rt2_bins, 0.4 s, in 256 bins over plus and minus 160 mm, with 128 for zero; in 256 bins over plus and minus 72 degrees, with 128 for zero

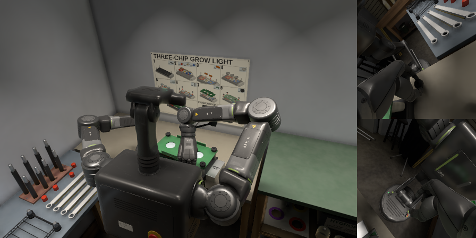R 284 -41 173, 0 0 -100, -95 -32 0, 20, tips 14 22 124, 15 71 125, 7 43 74, -10 40 66, -21 39 60. L 407 292 22, 0 0 -100, 100 7 0, 13, tips 15 -27 124, 15 -64 125, 7 -45 62, -10 -42 56, -22 -41 51. Base. Camera -393 -325 896, 76 37 -54, 39 -92 -7

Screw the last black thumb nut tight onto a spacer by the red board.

0 128 128 128 128 128 128 202 128 128 128 128 128 128 128 128 128 128 128 128 128 128 128 137 113 179 128 128 137 255 128 128 128 128 128 128 128 128 128 128 128 128 128 128 128 128 128 128
